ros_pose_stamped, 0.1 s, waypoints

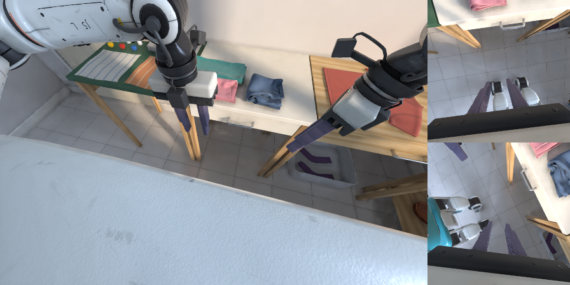R 368 -149 951, -6 23 -97, 82 -54 -18, 36. L 355 124 938, 0 -8 -100, -1 -100 8, 45. Base. Head 14 60. Camera 135 17 1274, 48 12 -87, 25 -97 0
right_pose: {position: {x: 0.3678, y: -0.1485, z: 0.9511}, orientation: {x: -0.878, y: -0.464, z: -0.027, w: 0.115}}
right_gripper: {position: 0.0362}
left_pose: {position: {x: 0.3550, y: 0.1240, z: 0.9375}, orientation: {x: 0.999, y: -0.003, z: -0.002, w: 0.041}}
left_gripper: {position: 0.0448}
base: {forward: 0.0000, left: 0.0000, turn_left: 0.000}
head: {pan: 0.251, tilt: 1.051}

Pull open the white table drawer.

right_pose: {position: {x: 0.4007, y: -0.1199, z: 0.9291}, orientation: {x: -0.852, y: -0.516, z: -0.041, w: 0.076}}
left_pose: {position: {x: 0.3663, y: 0.1609, z: 0.9439}, orientation: {x: 0.999, y: 0.000, z: -0.004, w: 0.044}}
base: {forward: 0.0001, left: 0.0000, turn_left: 0.000}
head: {pan: 0.249, tilt: 1.049}
